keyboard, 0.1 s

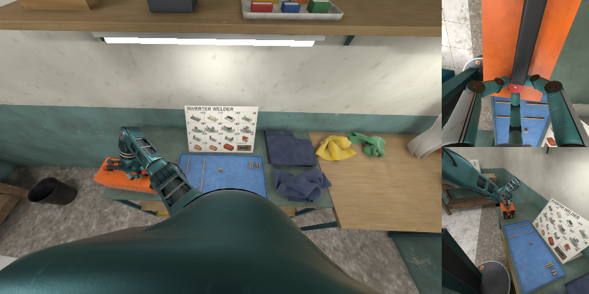R -392 697 292, 0 100 -1, 47 1 88, 25, tips 0 -20 153, 19 11 153, -18 10 152. Base. Camera 844, 0 84 54, 100 0 0

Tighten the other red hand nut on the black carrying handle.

> x19 thumb 0 11 -4 index -11 -7 -8 middle 12 -7 -8
